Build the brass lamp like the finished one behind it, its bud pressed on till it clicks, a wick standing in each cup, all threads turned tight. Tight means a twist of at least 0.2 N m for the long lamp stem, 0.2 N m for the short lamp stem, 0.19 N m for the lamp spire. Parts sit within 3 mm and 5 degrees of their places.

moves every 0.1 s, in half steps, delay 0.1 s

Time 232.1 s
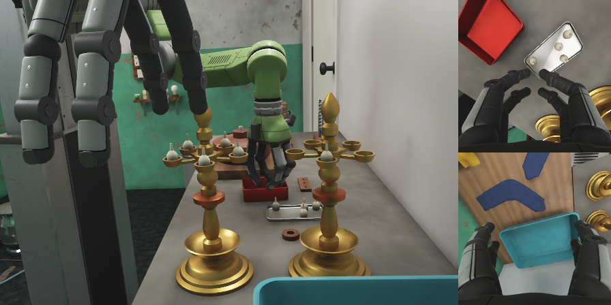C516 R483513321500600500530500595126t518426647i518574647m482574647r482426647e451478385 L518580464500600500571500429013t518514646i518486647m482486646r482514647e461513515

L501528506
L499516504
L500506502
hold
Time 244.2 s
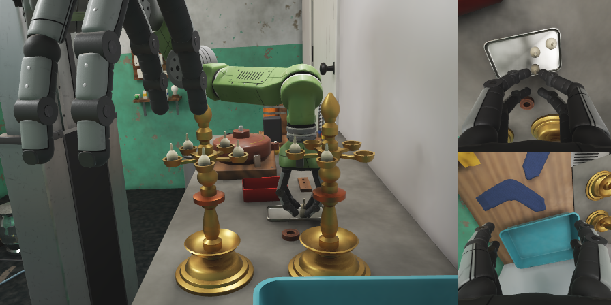C516 R483513320500600500530500595126t518426647i518574647m482574647r482426647e451478385 L534590452500600500597500475009t518512647i518487646m482487646r482513646e476516502

Lt500495500i500504500m500505500r500495500
Lt500495500i500504500m500505500r500495500
Lt500500499i500499500m500505500r500495500
Lt500498499i500504499m500503499r500497499
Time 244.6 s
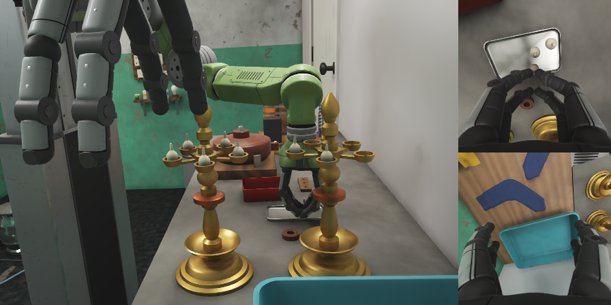C516 R483513320500600500530500595126t518426647i518574647m482574647r482426647e451478385 L534590452500600500597500475001t518507647i518490647m482492647r482507647e476516502

Lt500495498i500508497m500506497r500494497
Lt500495498i500508497
Lt500494498m500506497r500494497
hold
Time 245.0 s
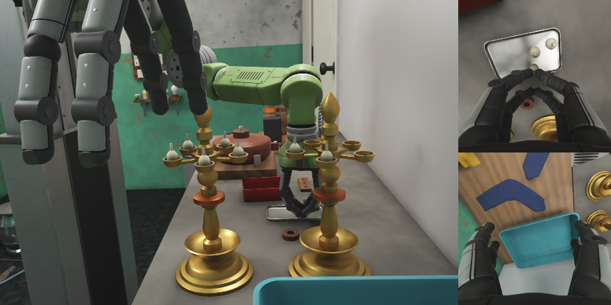C516 R483513320500600500530500595126t518426647i518574647m482574647r482426647e451478385 L534590452500600500597500475000t518507647i518491646m482493646r482506646e476516502

hold
L500486502
L500468502t500496498i500505498m500504498r500496498
L502448500500498500500
